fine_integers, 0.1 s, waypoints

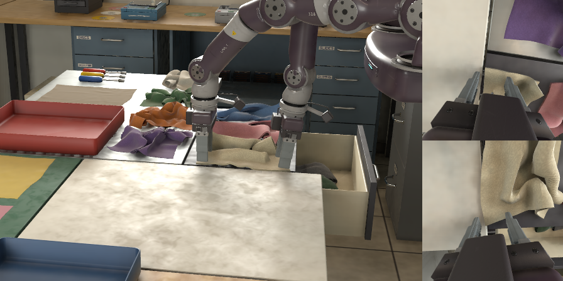R 334 -41 830, 13 -2 -99, 14 -99 4, 56. L 538 -52 831, -1 -4 -100, -4 -100 4, 57. Base. Camera 339 1555 1456, 11 -93 -34, -99 -12 2
33447,-4111,83014,30979,2177,2010,5628,53768,-5158,83110,30966,-563,-91,5719,0,0,0

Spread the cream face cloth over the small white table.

33563,-4228,81946,31117,2062,1929,5628,53776,-5214,81907,31077,-538,46,5719,1,-68,-1
